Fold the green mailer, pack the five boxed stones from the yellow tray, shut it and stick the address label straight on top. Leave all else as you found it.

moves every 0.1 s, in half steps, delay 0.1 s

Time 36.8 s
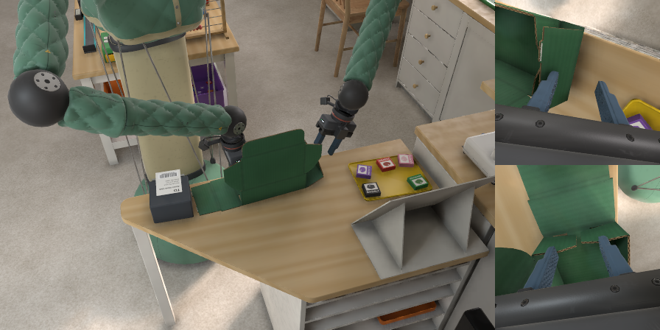C544 R481755500501600500469501595059e386636446 L549753522462592488587540528054e605632628

L444496484
L441498483501502494500
L444506484503502493500
L450510485503500491495
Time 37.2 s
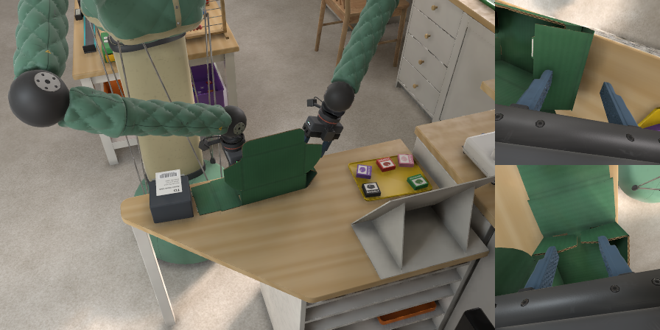C544 R481755500501600499469501595058e386636446 L537752519464592488588538529070e605634621

L459514488505500485500
L466516491507500478486
L471516492508500476500
L477516494509500473494e486516435
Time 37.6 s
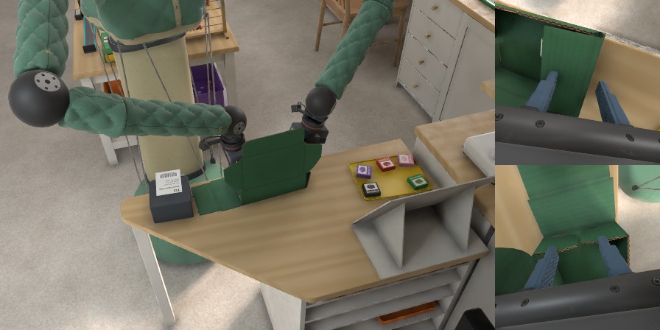C544 R481755500501600499469501595058e386636446 L529755516473596491591528530056e603638611

L483520496509502473500e484518434
L492526498508502476493e482520440
L498528501506500480500e486516452
L501528502505500485491e487516461
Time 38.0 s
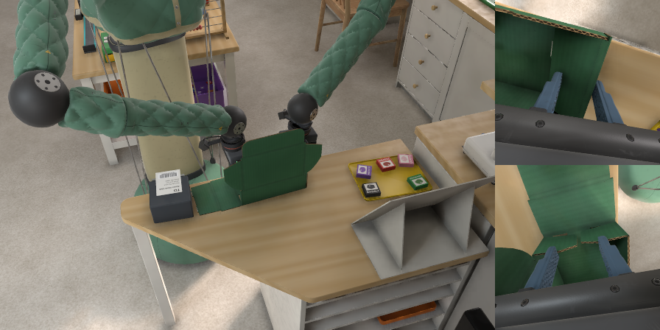C544 R481755500501600499469501595058e387636446 L526759515491600497595510530043e601641600

L505522504504500488500e489516476
L501520504503500493490e492516484
L505514504502500499490
L503506505501502502490
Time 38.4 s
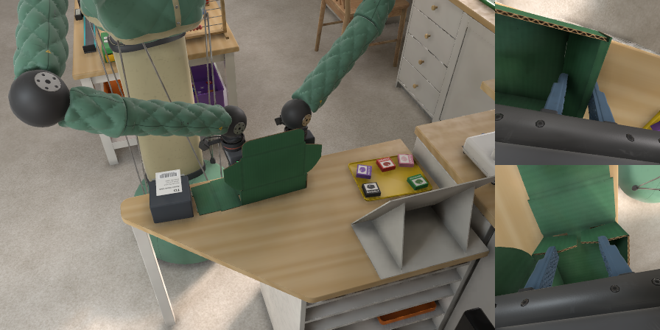C544 R481755500500600499469501595058e387636446 L528763515501600500595499531027e599643596

L506500506499500503490
L509498506500500500490
L508494505501500497490
L505492504502500496491
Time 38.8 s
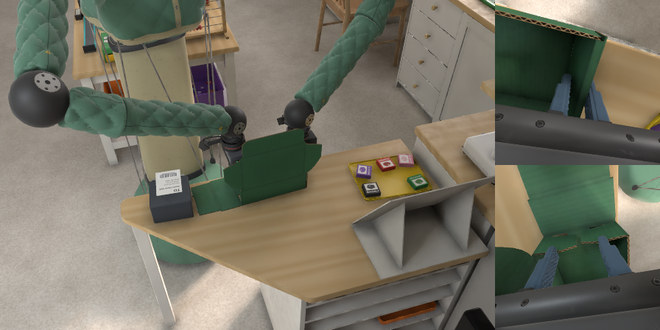C544 R481755500501600499469501595058e387636446 L529763516498600499595502531019e600643598

L504490502501500497492
L501488502501500497493
L499490503501500497495
hold
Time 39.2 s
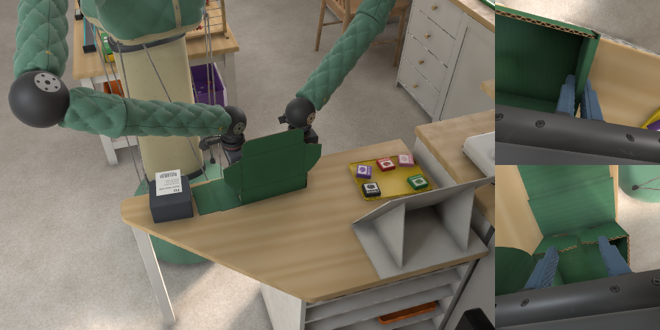C544 R481755500501600499469501595058e387636446 L530762516500600500595501531009e600642598

hold
L498504501498500501507
L498512501
L498516501
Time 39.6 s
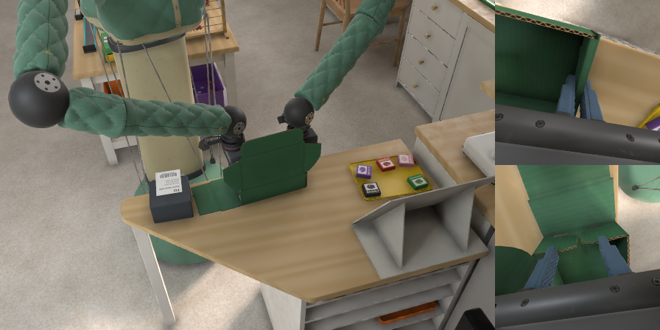C544 R481755500501600499469501595058e387636446 L530762516501600500595499531009e600642598

L498518501500500500507
L498522501
L498522501
L498514501
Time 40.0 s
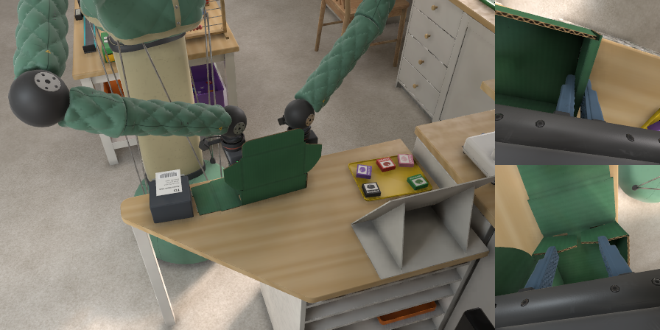C544 R481755500501600499469501595058e387636446 L530764516500600500595500531010e600643598

L497506502
hold
L497504502
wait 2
R493510504 L497502502500500500490
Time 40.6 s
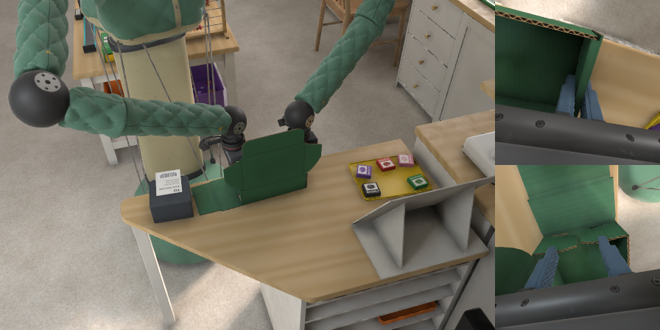C544 R481755500501600499469501595058e387636446 L530765516500600500595500531009e599644598

R492494505
R491470508
R490446511500504500500 L499500503
R482448509500522500500e484478494 L509500506e499494496
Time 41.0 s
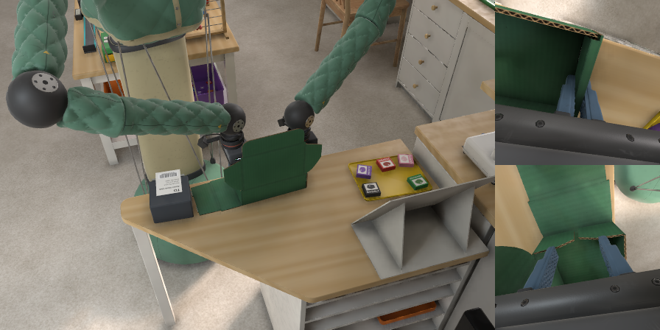C544 R480753500500600500470500595060e386635445 L530765516501600500595500531009e600644598

R468470506499542503460 L521500510
R458484501498558504460 L532500513
R450490499498568504460 L538500514
R447500496497570502468e446530502 L532500513
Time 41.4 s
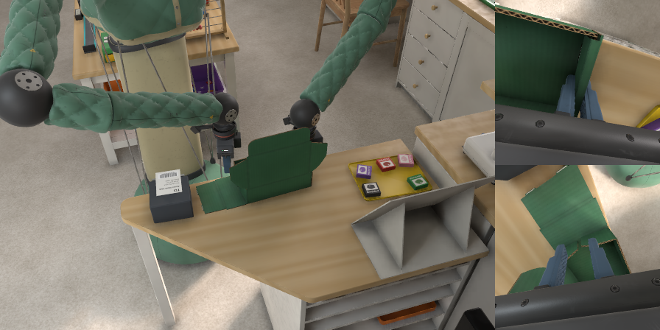C544 R474745501498600499502501600021e379633444 L535765518500600500595500531009e601642601

R451506491497572502500e449528502 L526502511
R458514487497572502500 L514504507
R460522483497572502500 L505506504
R464526478495570503500e457542511
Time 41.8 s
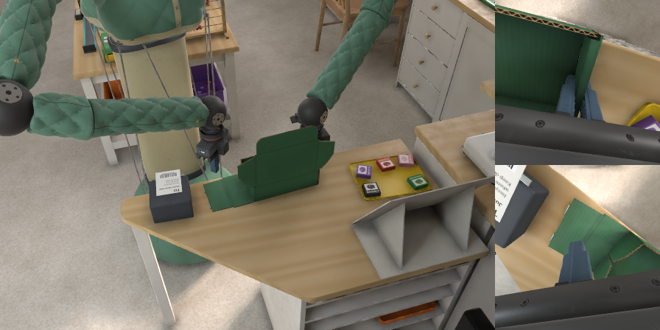C544 R465747499496600498551504586000e367639444 L540765519500600499595500531009e602640605

R463530476495572503500e458540513
R466530477494572502500e458538513
R467530479494566502500e461538513
R473536484496550501500e473534513
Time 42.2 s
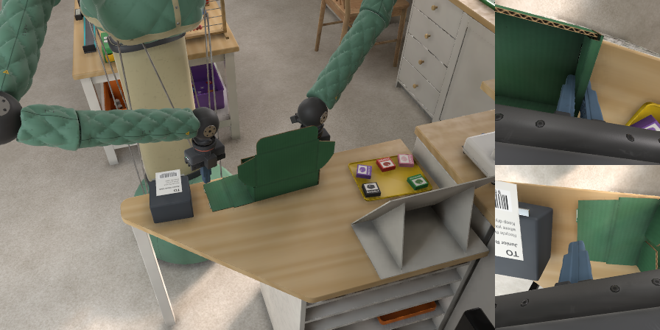C544 R458753494493600497587507549000e358647447 L540765519500600499595500531009e602640605

R482540490497532499500e483534514
R491538494497514499500e498528511
R494532499
R498518501
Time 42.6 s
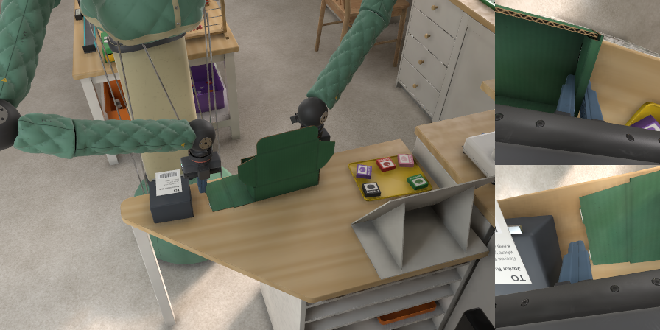C544 R455760492492600497595509530000e353654450 L540765519500600499595500531009e602640605

hold
R498498501
hold
R498500501
R498512501
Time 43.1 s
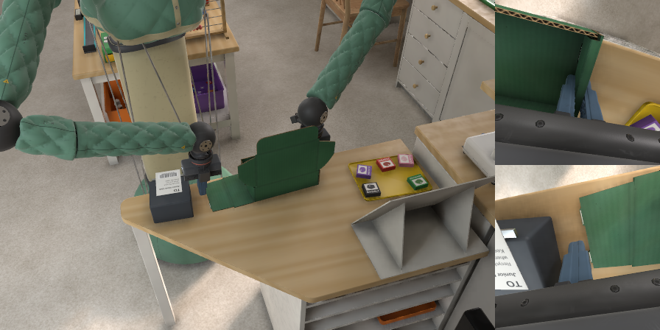C544 R454763492492600497595509530000e353655450 L540765519500600499595500531009e602640605

R497526502500502500500
R497530502
R498524501
R501512502
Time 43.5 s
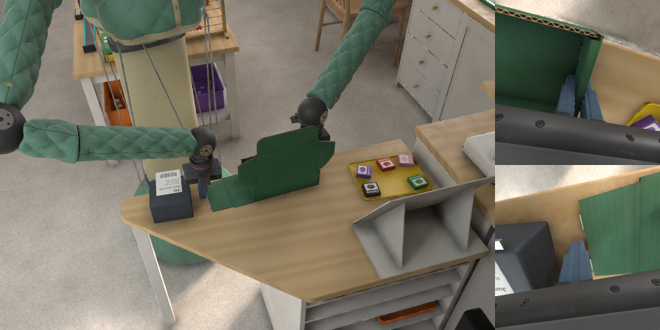C544 R454768492492600497595509530000e353658451 L540765519500600499595500531009e602640605

R505504504
R508498505
R507496503e518498498
R504494502
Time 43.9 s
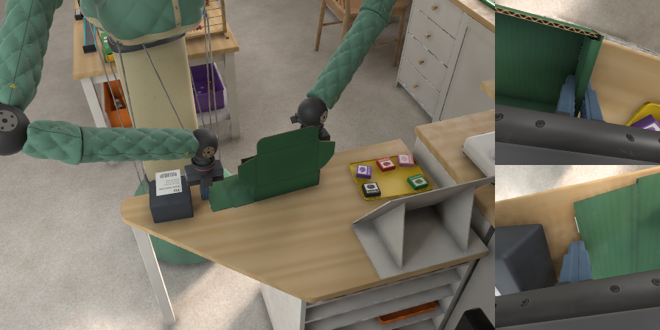C544 R456769493492600497595509530000e355660452 L540765519500600499595500531009e602640605

R504488502
R502484503501500497500
R504478502503500493500 L497506502501500502500
R507472503505500485500
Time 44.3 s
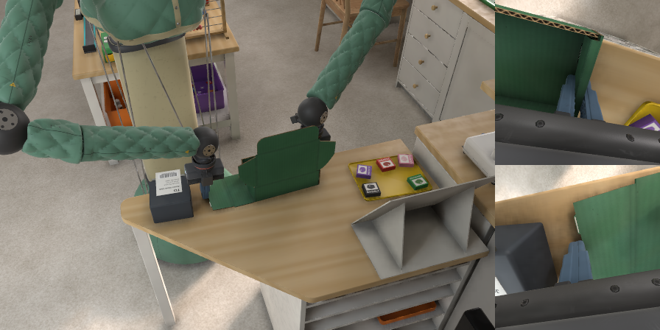C544 R456767493492600497595509530000e356658451 L540765519501600499595500531009e602640605

R509466503508500476500
R512458504509500470500
R513454506510500467500e440488503 L494506502
R522450507510500467500e447488503
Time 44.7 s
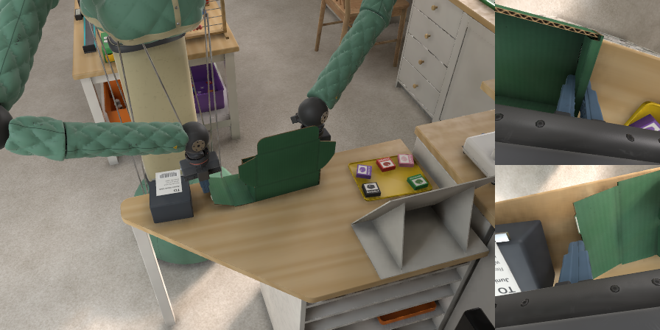C544 R457762493505600502595494530000e346657451 L540765519500600499595500531009e602640605

R529450512509500470500e462492503
R550456518507500478500e503502501
R555470519506500487500e529508498
R505492504499500506500e523496495
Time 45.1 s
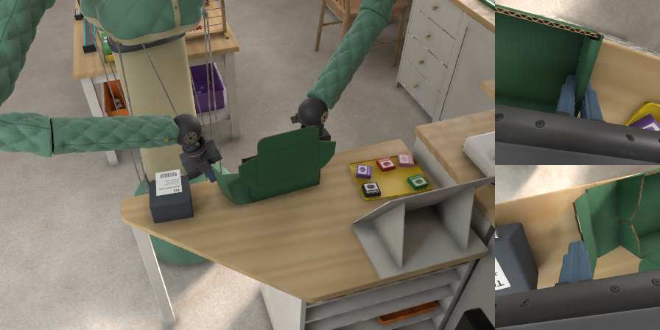C544 R464752495525597507592474529000e339655452 L540765519501600499595500531009e602640605

R439516483492500524500e498484494
R423542476489500534500e511492495
R441566483488500536500e541510497
R470572494491500530500e560524501
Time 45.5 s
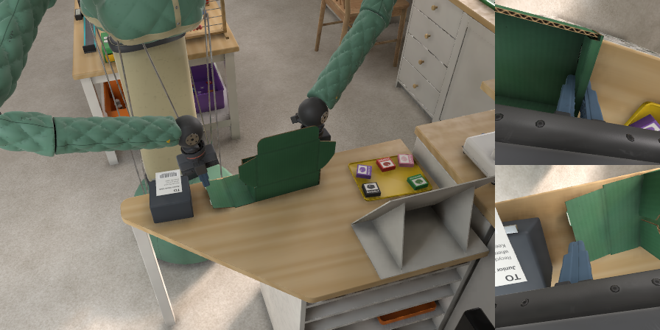C544 R457757493510599503595490530000e341654451 L540765519500600499595500531009e602640605

R490562499493500519500e553526504
R507538503500500500500
R519512507505500482500
R524486508509500470500
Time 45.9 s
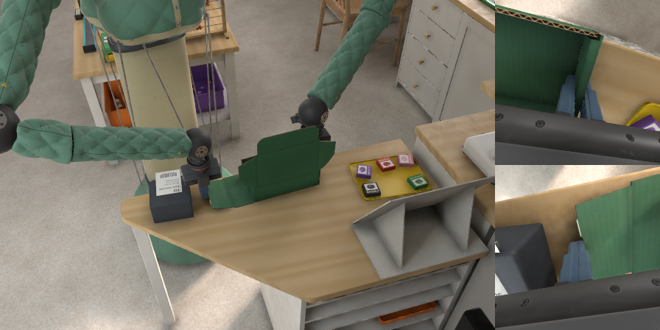C544 R456768493502600501595498530000e350658452 L540765519500600499595500531009e602640605

R529468512510500465500
R539452513512500459500e453500509
R544448517511500462522e461498506
R544450517509500470500
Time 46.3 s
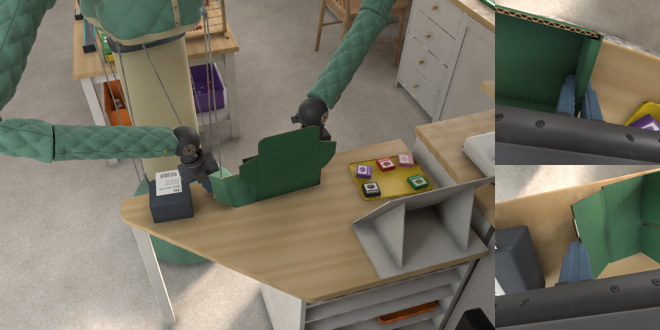C544 R462760495526596508592473529000e339659453 L541765519501600500595499531009e602640605

R536456512506500480540
R539464513503500486531
R541474516502500492534
R544484517501500497500e549506494
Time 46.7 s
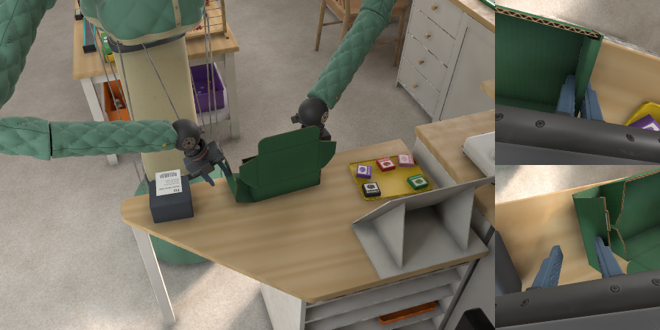C544 R471753497538592512588461528056e336659454 L540765519500600500595500531009e602640605

R546492516499500503500e561504491
R552496518e568510494
R555500519498500504500e572514496
R550504518497500507500e574512500
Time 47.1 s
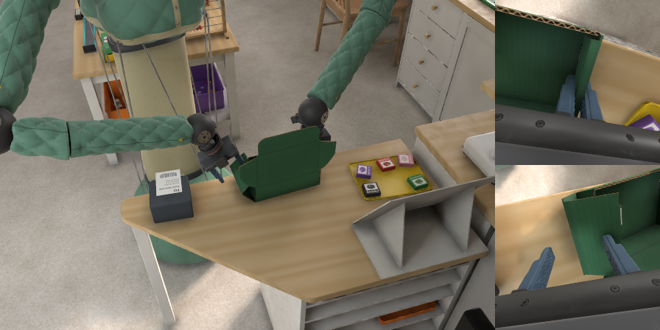C544 R481751501537592512588461528070e347661453 L540765519500600500595500531009e602640605

R544510517497500509494e575512501
R538514514495500515500e579506501
R531516511494500520486e585502499
R524516508492500524500e589496502
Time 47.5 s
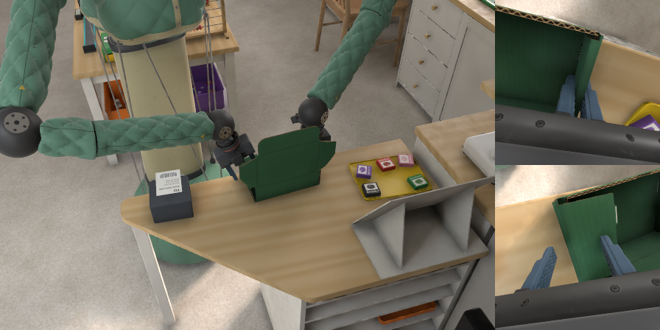C544 R490754504529595509591470529056e361663453 L540765519500600500595500531009e602640605

R517516508490500525494e586496504
R510520505490500525500e578498506
R504526502492500524493e570502509
R498526501494500520500
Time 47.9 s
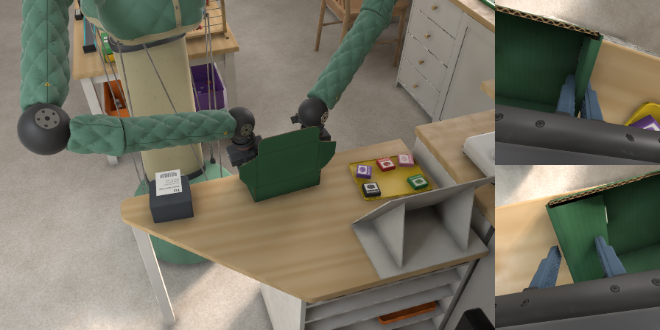C544 R494758505511599503595489530043e378662453 L540765519500600500595500531009e602640605

R493524500495500515491
R490522499497500509500
R490518499499500506490
R486508497499502503488
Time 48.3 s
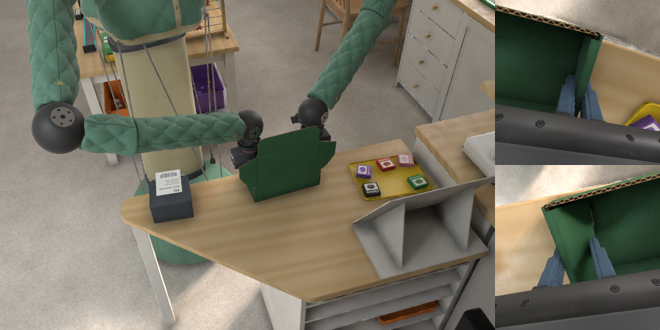C544 R493763504501600500595499531028e385663455 L540765519501600500595500531009e602640605

R489502498500502500490
R486498497500500500490
R485496495498500501490
R486494497499502503490
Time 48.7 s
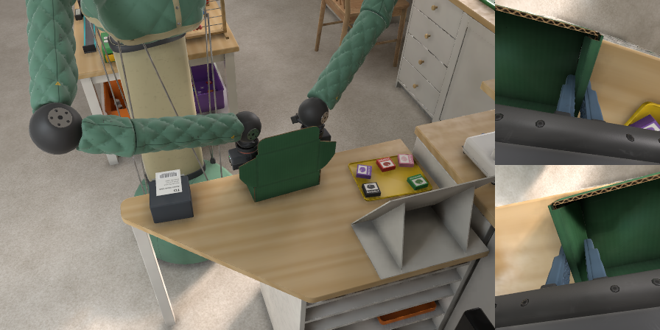C544 R491763504501600500595499531019e384663455 L540765519500600500595500531009e602640605

R489492498499502503491
R494490499499502503492
R496488498499502503494
R497488499498500501495
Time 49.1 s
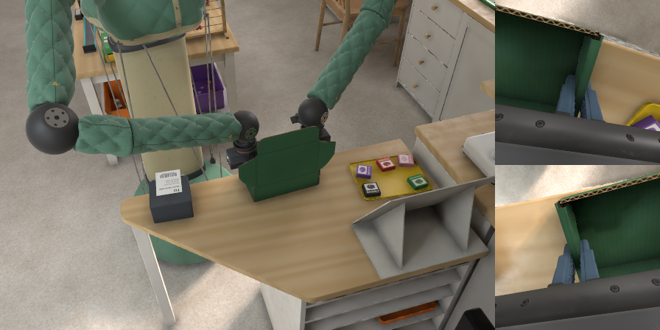C544 R490762504500600500595500530009e382662454 L540765519500600500595500531009e602640605

hold
R498494501
R498496501501502497500
R498496501501502497507
R500504500e504502502
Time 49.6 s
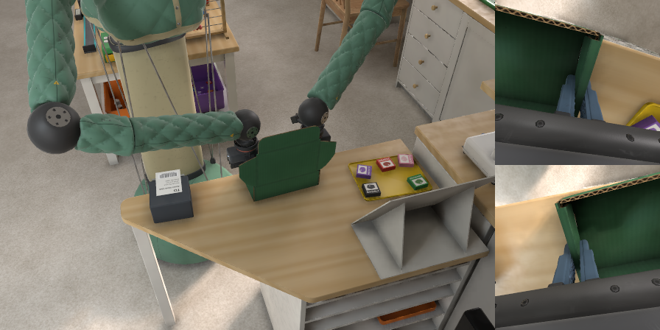C544 R490761503499600500595501531008e383662454 L540765519499600499595501531009e602640605

R499512498e505504504
R500516500
R498518501500502500507
R498522501
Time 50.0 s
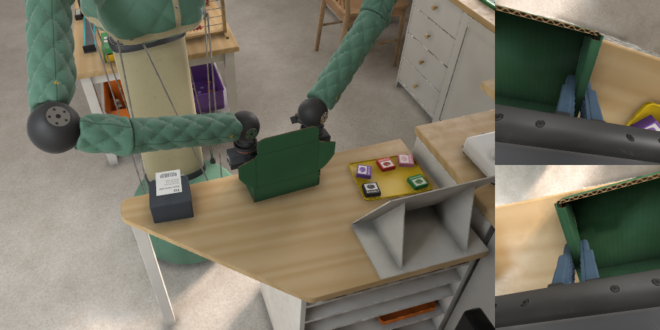C544 R490762503500600500595500530009e383661454 L540765519500600500595500531009e602640605

R498522501499500498507
R498516501
R498504501502502499500
R497502502502502499500
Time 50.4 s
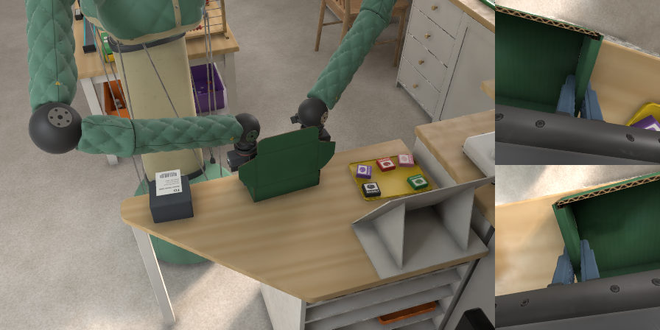C544 R490765503500600499595501531010e384663455 L540765519500600500595500531009e602640605

hold
hold
R498498501500500500500 L498496501
hold
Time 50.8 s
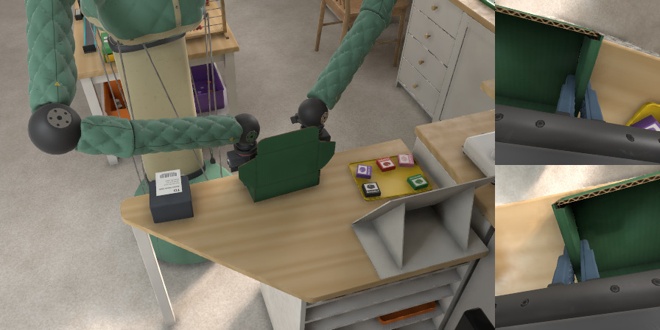C544 R490765503500600500595500530009e383663455 L540765519500600500595500531009e602640605

hold
hold
R497496502
hold
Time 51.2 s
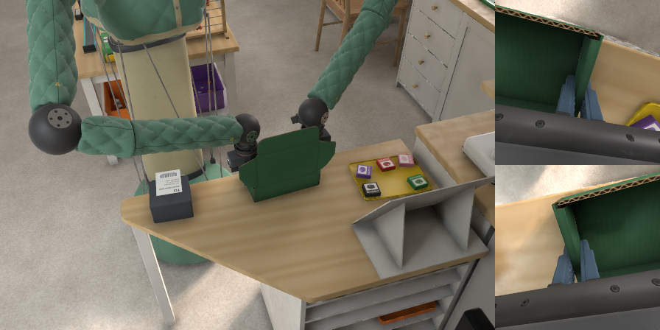C544 R490765503500600500595500531009e383663455 L540765519500600500595500531009e602640605

L498496501
hold
hold
R498498501500500500519 L498498501500500500519
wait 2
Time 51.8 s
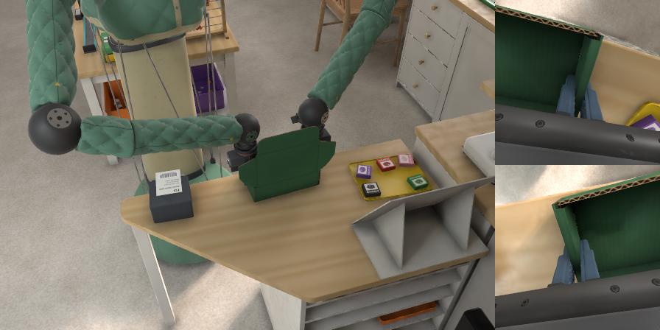C544 R490764503500600500595500531009e383663455 L540765519500600500595500531017e602640605

hold
R498490501 L497490502
R497478502 L496480505
R495450503 L496452505
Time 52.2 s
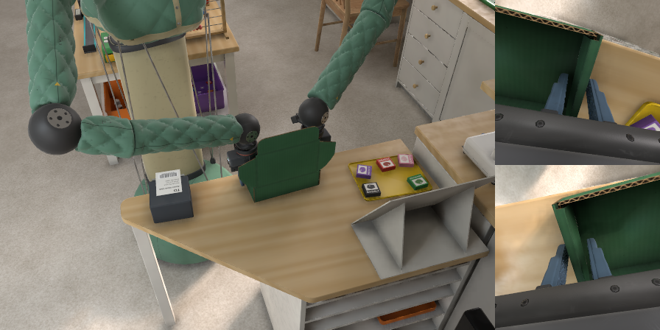C544 R490764503500600500595500531028e383663455 L540765519500600500595500531028e602640605

R496418505e501462483 L496418505
R493404504499496498500e497450478 L509400513499502498500
R484420505499488498500e490456480 L531414533497504499500
R470440505501470497500e478458481 L562438548494506499534
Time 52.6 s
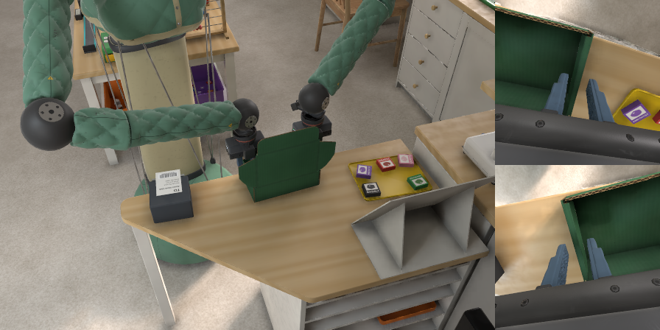C544 R489750504501600500595500532028e382655451 L540750520500600499595500530028e604633611

R456456505501446494500e465454480 L590462554492506498500
R446468504502430492500e453452478 L602484524492508498500
R437472503501422490500e445448478 L603496476489510498500
R440474499500424488500e448448482 L585504426489512498500
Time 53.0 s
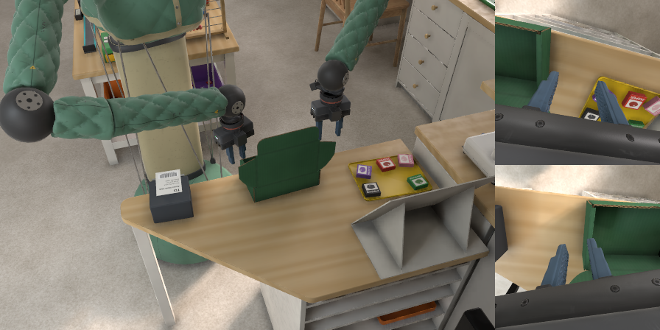C544 R481740505505600501579496562028e374645447 L558741529501600494597501526062e607624630

R443474494497424488500e450448485 L576508400491510497500
R448470486495424489500e451438484 L568512389491508497500
R454466477495424489500e454436487 L564512389491508497500
R459464467492424488500e452432488 L557524404491508497500
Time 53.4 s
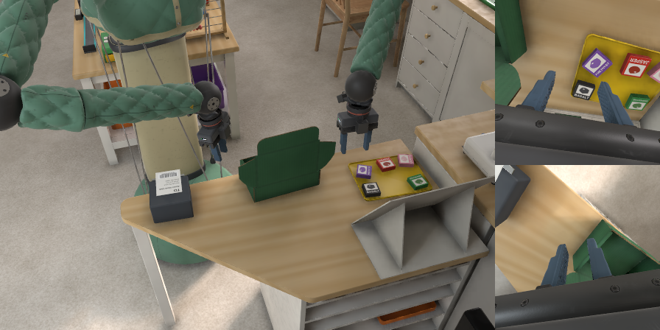C544 R470735504512599503534493594028e362634443 L575744510501599487598501519062e607625622

R463464462491426487500e451430491 L543542427491508497500
R470468465492436488500 L525554455491506497500
R478474474495452492500 L510548479493504497500
R486486485495472496500 L501530497496502498500
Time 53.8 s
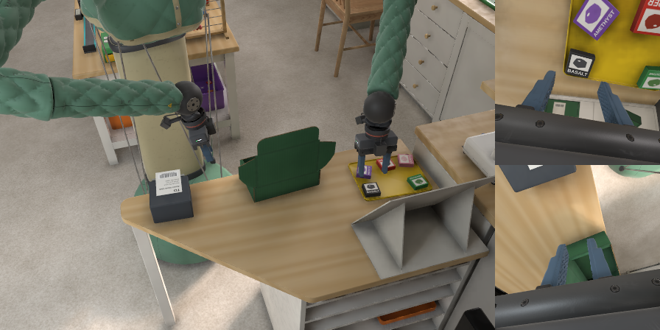C544 R463728496519598506482498598028e351619441 L585752494502598481599501513062e605630610

R493492493496488498500 L497512502
hold
hold
hold
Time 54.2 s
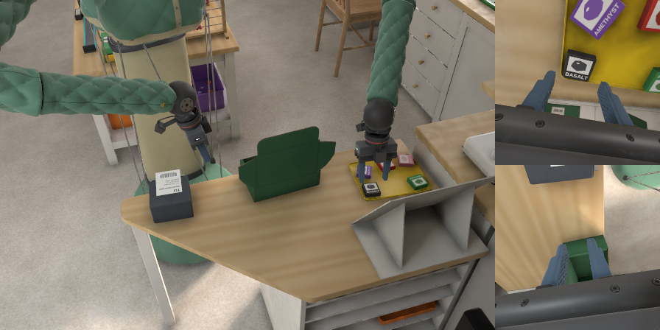C544 R461726494520598506469500595028e348616441 L585756493502598479599500512062e604632609

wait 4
L497506502
L497518502
L497530502500502500500e493516474
L499536503e490522470
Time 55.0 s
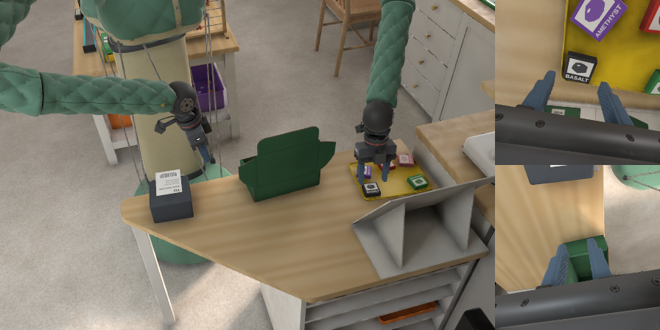C544 R461726494520598506469500595028e349616441 L585758493502598479599500512062e604633608

L499532503e491522475
L497522502e492518477
L496510501
hold
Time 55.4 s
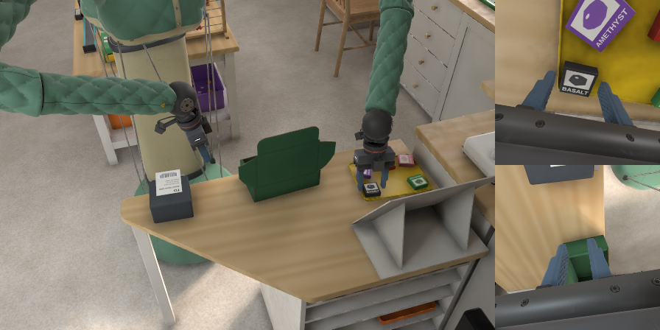C544 R461726494520598506469500595028e349616441 L585766494502598479599500511062e603636606

L498496501
L498496501500500500477
L498496501
hold
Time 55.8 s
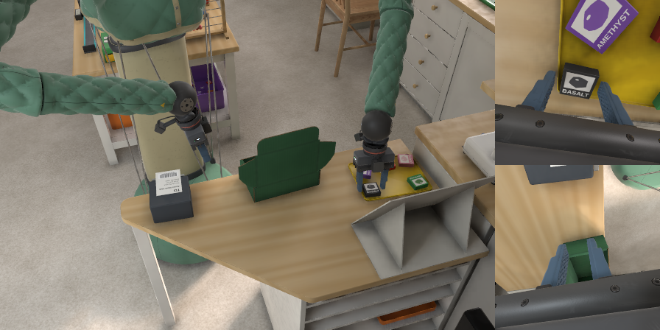C544 R461726494520598506469500595028e349616441 L585766494502598479599500511060e603636605

hold
hold
L498496501499500498493
hold
hold
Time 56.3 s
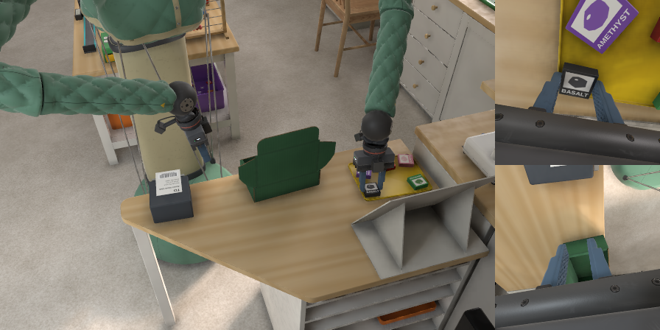C544 R461726494520598506469500595028e349616441 L585766494502598479599500511045e603636605

L497480502
L495460503
L484428505
L469406518
